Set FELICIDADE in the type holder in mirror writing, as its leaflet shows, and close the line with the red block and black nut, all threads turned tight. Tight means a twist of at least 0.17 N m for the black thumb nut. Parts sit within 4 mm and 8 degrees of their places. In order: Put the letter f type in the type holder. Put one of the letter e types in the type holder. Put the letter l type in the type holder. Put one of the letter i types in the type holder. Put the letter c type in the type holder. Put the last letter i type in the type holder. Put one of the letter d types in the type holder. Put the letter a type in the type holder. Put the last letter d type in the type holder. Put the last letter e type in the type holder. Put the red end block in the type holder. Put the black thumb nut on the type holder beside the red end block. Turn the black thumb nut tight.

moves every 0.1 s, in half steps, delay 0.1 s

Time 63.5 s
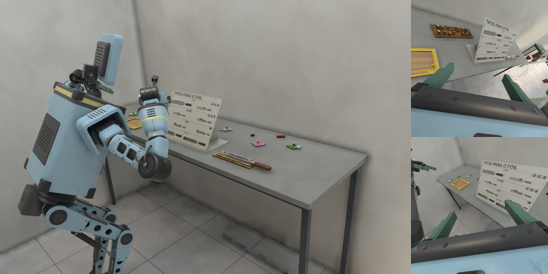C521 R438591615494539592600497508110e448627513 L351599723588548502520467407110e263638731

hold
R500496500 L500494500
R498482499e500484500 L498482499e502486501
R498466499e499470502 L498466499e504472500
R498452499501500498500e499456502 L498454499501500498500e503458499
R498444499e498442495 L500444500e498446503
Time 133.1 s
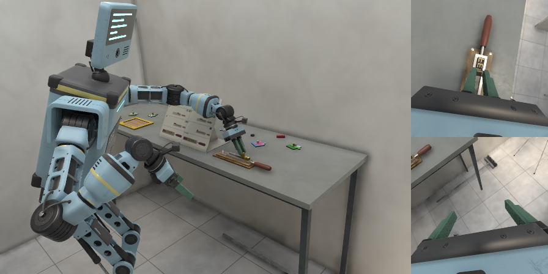C521 R479631480557579521534500406110e389627436 L537661606535586464429500429016e453596663

L504510498
L502512498
L502510498
L500510500
L502508500
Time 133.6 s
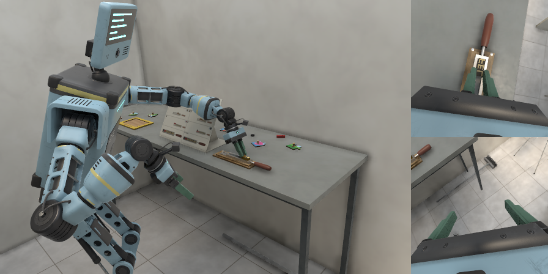C521 R479631480558579521534500406110e389627436 L538664605535586464429500429016e453598661

hold
hold
hold
L502500500500500500511
hold
hold
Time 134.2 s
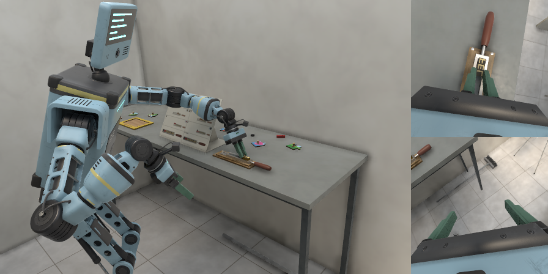C521 R479631480558579521534500406110e389627436 L538664605535587464429500429027e453598661

hold
L498492502
L500474504500498500500
L507450515500494498500
L515434533500486498500
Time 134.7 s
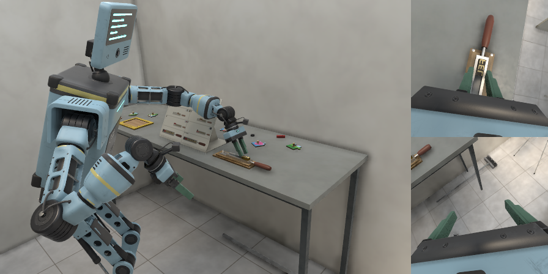C521 R479631480558579521534500406110e389627436 L539659606536586465431500428027e453595663

L525430554498478498500e494454529
L532434570496472496500
L535440579498468496500
L537440583498466496500
L533444584498466496500
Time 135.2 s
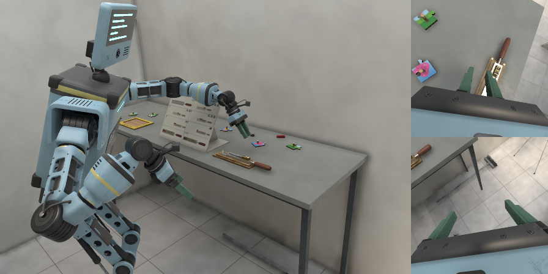C521 R479631480558579521534500406110e389627436 L547642625547584474451500413027e451585670

L529442586498466494500
L523440586499464494500
L517440589499464494500
L513440585499464494500
L509440588499462494500
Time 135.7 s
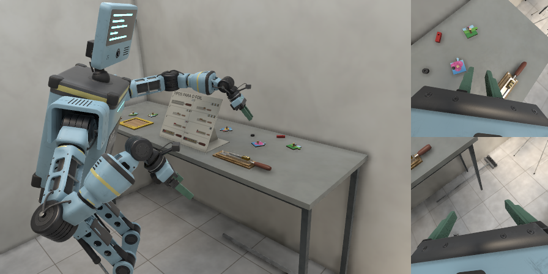C521 R479631480558579521534500406110e389627436 L553626648558581490482500402027e447577676

L505438586499462494500
L503438588499464494500
L501440586502464496500
L499442582502464496500
L496450569502470496500
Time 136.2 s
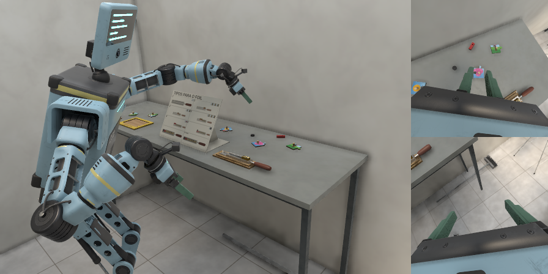C521 R479631480558579521534500406110e389627436 L553609671562578510516500401027e444570680

L496464552502478496500e492474503
L499480530500486498500e496482498
L499488512e502492498
hold
hold
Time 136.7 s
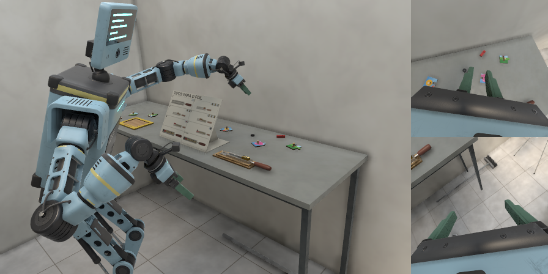C521 R479631480557579521534500406110e389627436 L553604679561577517527500404027e443566680

hold
B500501501
B499505505
B498511510
B498516515
B497521520
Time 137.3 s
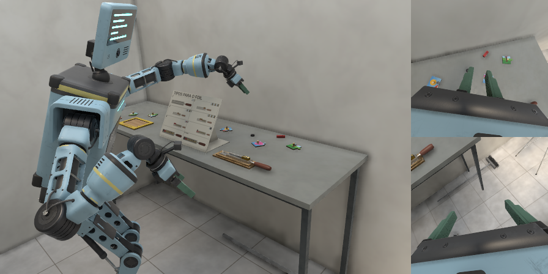C521 R481631487557579523537500407110e392627441 L549604687561577519530500405027e439566686

B496526525
B495530528
B494532531
B494534534
L500500500 B494536535
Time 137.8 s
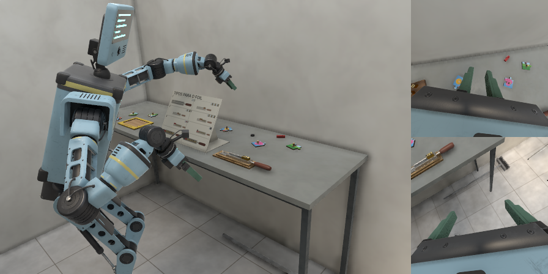C521 R484631515554579529547500412110e401627459 L530604722559577525540500408027e421566708

B494537535
B493536535
B494535534
B494533532
B495530529
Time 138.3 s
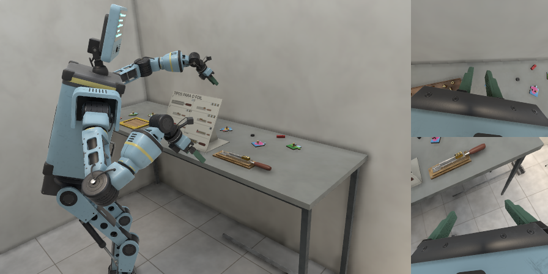C521 R484631549550579535558500418110e409627483 L504604760555577533551500414027e397566732

B496526526
B497522522
L500500498502500500500 B497518517
B498513512
B499507507
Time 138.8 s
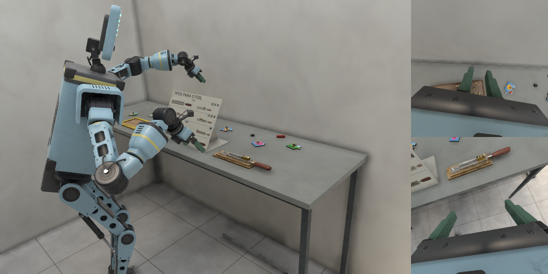C521 R482631569547579539564500423110e413627497 L486604781552577537558500418027e382566745

hold
hold
hold
L500500500
hold
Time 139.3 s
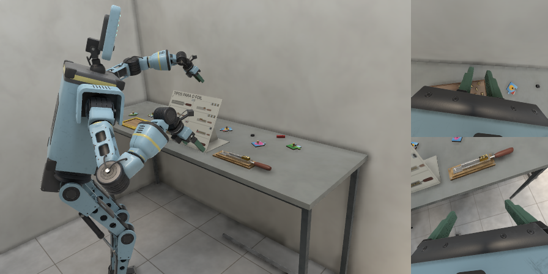C521 R483631570547579539564500423110e413627498 L485604781552577537558500418027e381566746

hold
hold
L494512513500498500500
L488528530500494500500
L478548550501490498500
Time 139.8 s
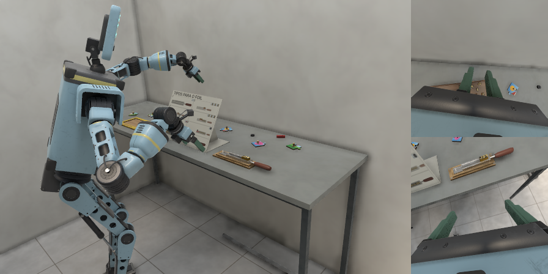C521 R483631570547579539564500423110e413627498 L484606784551577538560500420027e381567746

L474562559501488498500
L470574565502486499500
L468582560502484499500
L462592548502484499500
L463594530503482497500
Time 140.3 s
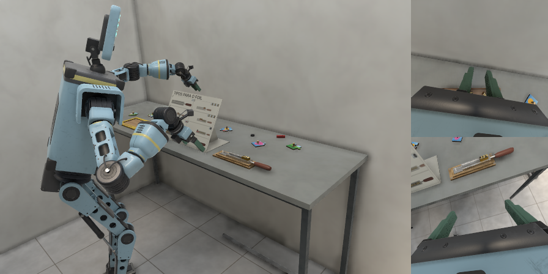C521 R483631570547579539564500423110e413627498 L476627799547575546569501428027e377577750

L465596501503482497500
L468590471502482499500
L470584451502484499500e485520509
L476576442502486499500e493516502
L481566447501488498500e500518500
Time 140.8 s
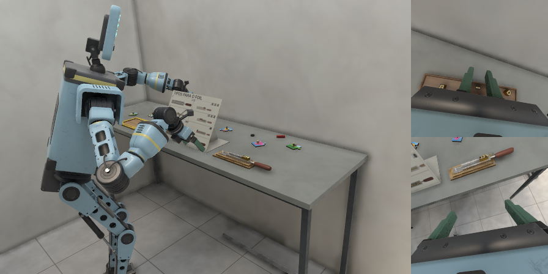C521 R483631570547579539564500423110e413627498 L467650792541573554580501439027e373584753

L488558460501492498500e505520497
L490550475500494500500
L496538484
L498526491
hold
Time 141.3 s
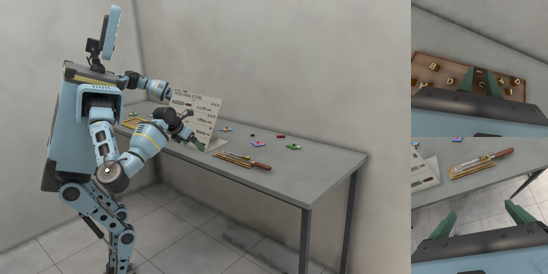C521 R483631570547579539564500423110e413627498 L465662785539573556582500443027e374589752

hold
hold
L504504507500502500500
L509510513
L507514512500502500500
L504516507500502500500
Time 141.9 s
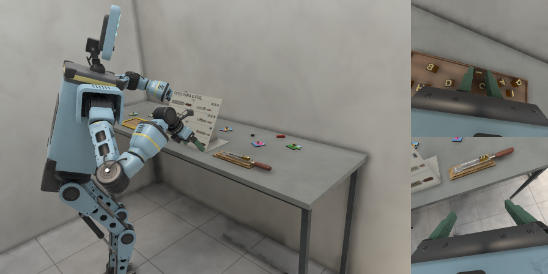C521 R483631570547579539564500423110e413627498 L466664787539573556582500442027e375590751

L501516502
L500516500
hold
hold
hold
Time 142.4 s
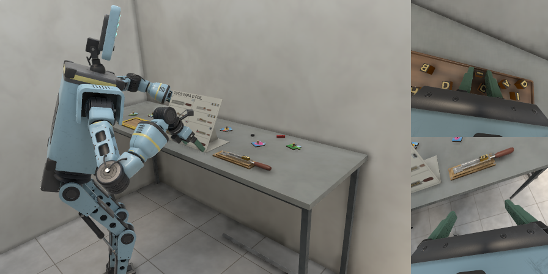C521 R483631570547579539564500423110e413627498 L467667787540573555581500442027e376592750

L500500500500500500481
hold
hold
hold
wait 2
L500482500
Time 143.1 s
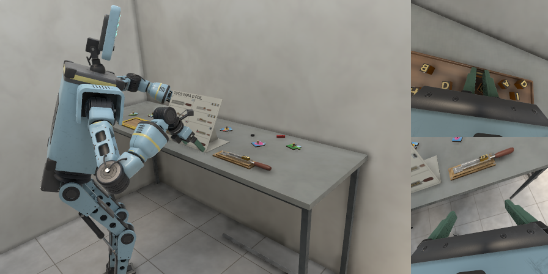C521 R483631570547579539564500423110e413627498 L467667787540573555581500442016e376592750

L501462502500502500500
L505434505500506500500
L503418511500510500500e476456514
L508404519500520500500e473448516
L512402524500528500500
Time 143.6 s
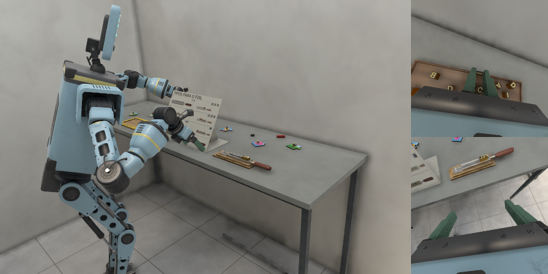C521 R483631570547579539564500423110e413627498 L468652789543573553578500437016e371583754

L523404514498532499500
L533406500498536499500
L542418476500534500500
L547424457502532501500
L551430441502530501500
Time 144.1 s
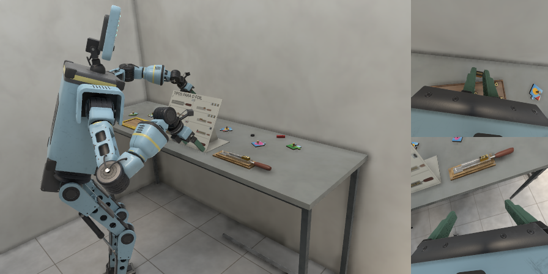C521 R483631570547579539564500423110e413627498 L476628788557573538556500417016e370575754

L552434435500526500500
L553440431500524500500e533476478
L553444431500524500500e538476475
L551448431500522500500e536478472
L546456436500518500500
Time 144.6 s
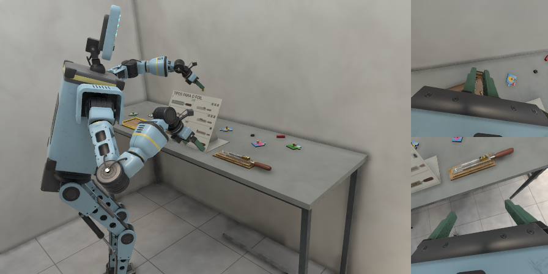C521 R483631570547579539564500423110e413627498 L490611771564573524534500406016e379569748

L537462448500514500500
L524476465498510499500
L513488483498506499500
L503496497
hold
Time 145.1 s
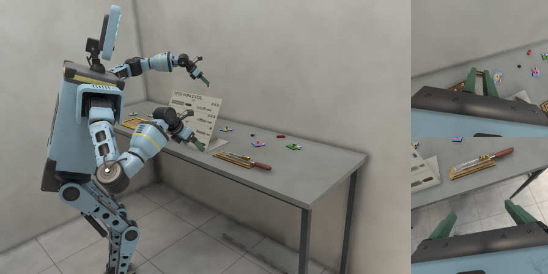C521 R483631570547579539564500423110e413627498 L497604761566573517525500403016e384567744

hold
hold
B500497497
B501491491
B501485483
L504498493502500500500 B501479477
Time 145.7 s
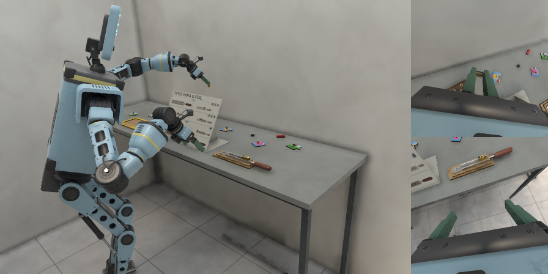C521 R483631566548579538563500422110e411627494 L500604757566573515523499403016e389567740

B501475472
L500498498 B501471468
B501467464
B502465461
B502464460
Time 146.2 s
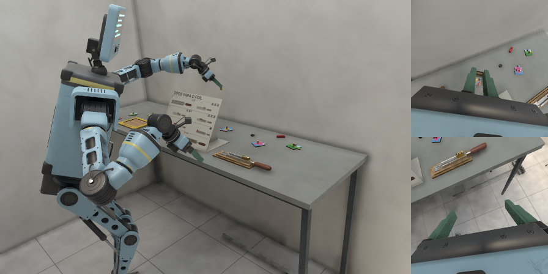C521 R483631537552579532553500415110e403627472 L522604724568573508512500401016e411567720

B501464460
B501465461
B501467463
B501471467
B501475472
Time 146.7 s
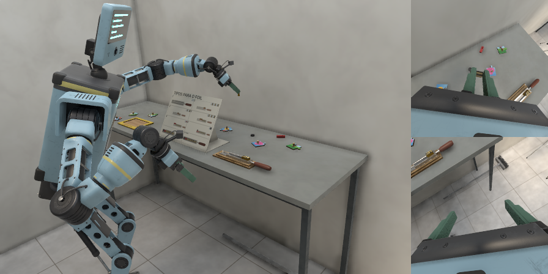C521 R478631501556579525540500408110e389627450 L544604681568573498497500400016e432567694

B502479477
B501485483
B501491489
hold
hold
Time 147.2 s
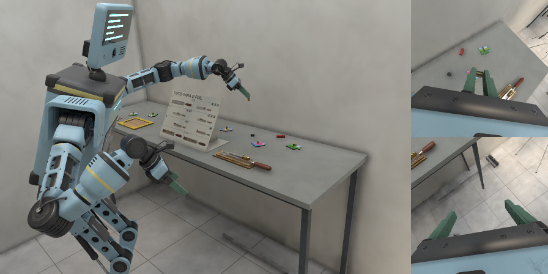C521 R474631485558579521534500406110e384627441 L552604660568573494491500400016e440567682

L500502500
L495512486500506500500
L491524471500510500500
L486544455500518500500
L481558441500524500500
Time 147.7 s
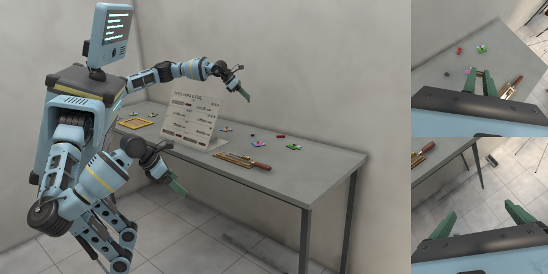C521 R474631485558579521534500406110e384627442 L551607656567573490485500401016e440569684

L476568432500528500500
L476568426500528500500
L475570424500530500500
L475572422498530500500
L473572424498530500500
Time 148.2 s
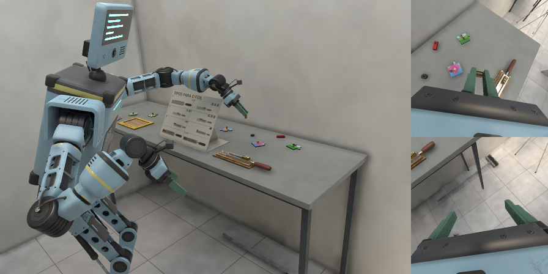C521 R474631485558579521534500406110e384627441 L544626637562573473460500408016e441579684

L474570426500530500500
L476570426500528500500
L476570428498528500500e514538477
L481562439498524500500
L484552453500518500500
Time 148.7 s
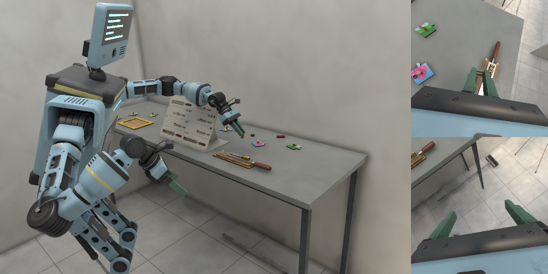C521 R474631485558579521534500406110e384627441 L538645617553573457438500422016e444589679

L487546465500514498500
L489546471500512500500
L494542480500508500500
L497536488500504500500
L497522494
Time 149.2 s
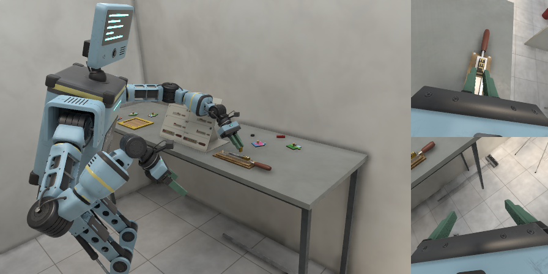C521 R474631485558579521534500406110e384627441 L535657609548573452429500429016e445597675

hold
hold
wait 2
L502500500
hold
L500500498
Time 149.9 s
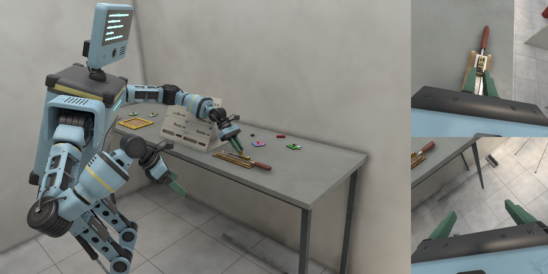C521 R474631485558579521534500406110e384627441 L535659609548573452429500429016e445597674

hold
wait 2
L500502498
L502506498
L504510496
L503510494
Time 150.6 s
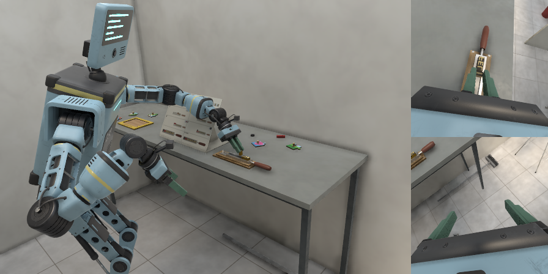C521 R474631485558579521534500406110e384627441 L535660608548573452429500429016e445598673

L504510496
L504510498
L502510498
L502512498
L502512498
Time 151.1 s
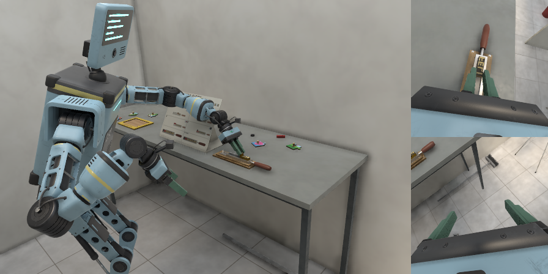C521 R474631485558579521534500406110e384627441 L536662607548573452429500429016e446600671

L502512500
L502508500
hold
hold
L500500500500500498511
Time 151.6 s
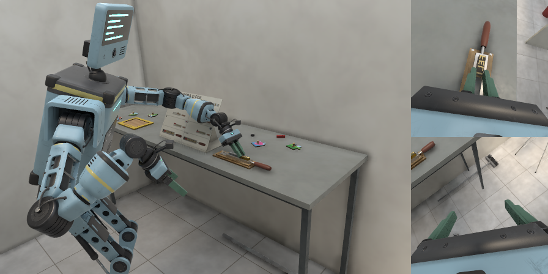C521 R474631485558579521534500406110e384627441 L536664607548573452429500429016e446601671

hold
L500502500500500500500
hold
L500500500
L500486500
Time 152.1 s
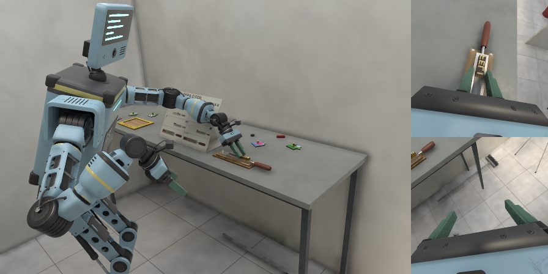C521 R474631485558579521534500406110e384627441 L536664607548573452429500429027e446601671

L498466502500498500500
L493440511500490500500
L484422521500482500500
L477412532502472500500
L471412541502464502500
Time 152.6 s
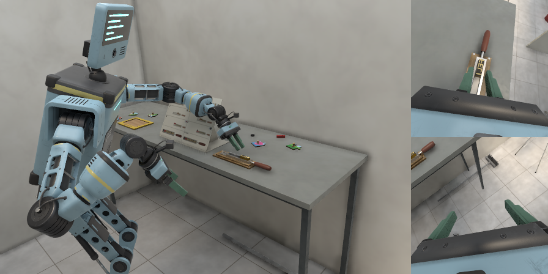C521 R474631485558579521534500406110e384627441 L534651610553573456436500423027e444588679

L468416543500462502500
L468420543500460502500e473440536
L468420543500460502500e474442528
L468416543500460502500
L468420543500460502500
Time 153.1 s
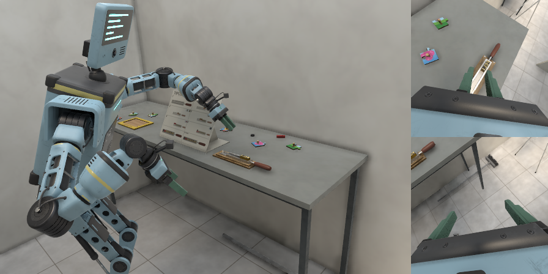C521 R474631485558579521534500406110e384627442 L525628621564573477467500406027e436572689

L468420543500460502500
L470418543500460502500
L468418543500460504500e482452506
L468420543500462504500e482452502
L468420543500462504500e480452502
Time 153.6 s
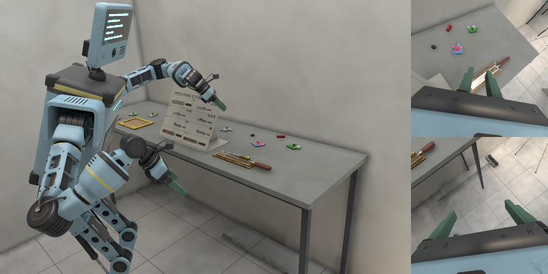C521 R474632485557579521534500406110e384627441 L517606633567574501503499400027e431561692

L468418543500460502500
L467422541500460502500
L467424539500462504500
L469424539500464504500
L475438532500470502500
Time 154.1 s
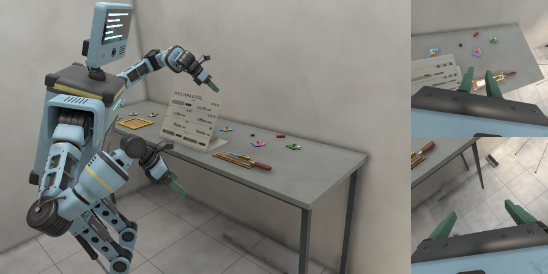C521 R474631485558579521534500406110e383627442 L508585644561575524537499407027e426550691

L482456524500478502500
L491476513500486502500e495480490
hold
L500498500
hold
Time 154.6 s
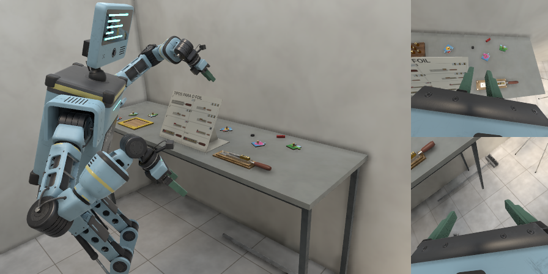C521 R474631485558579521534500406110e384627441 L505577648556576533550500414027e425546689

hold
L500502500 B502501501
B507506506
B513512513
B520519519
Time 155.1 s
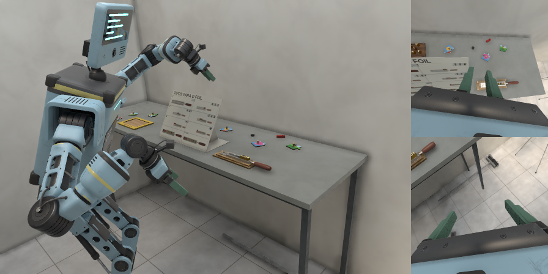C521 R476631488558579522535500406110e389627445 L505576651556576533551500414027e426546693

B525524524
B530529528
B534532532
B536535535
B537537537
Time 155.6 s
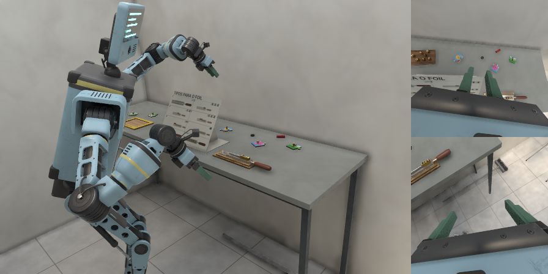C521 R498631516555579527544500410110e417627465 L511576682552576539560500420027e427546717

B538538538
B538537537
B536535535
B534533533
B530530530
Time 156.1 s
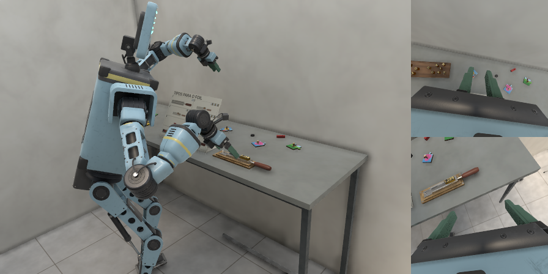C521 R522631557550579534556500417110e448627495 L512577723547576545570500429027e424546745

B526525526
B521520520
B516514515
B509508509
hold
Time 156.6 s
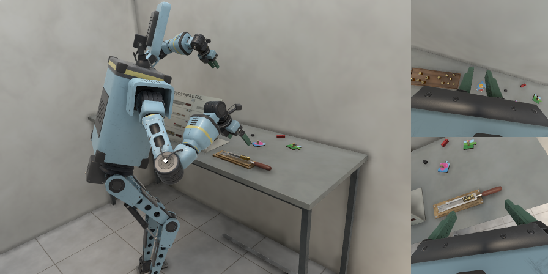C521 R534631583548579538563500422110e463627512 L511577747543576549575500434027e422546760

hold
hold
hold
hold
hold
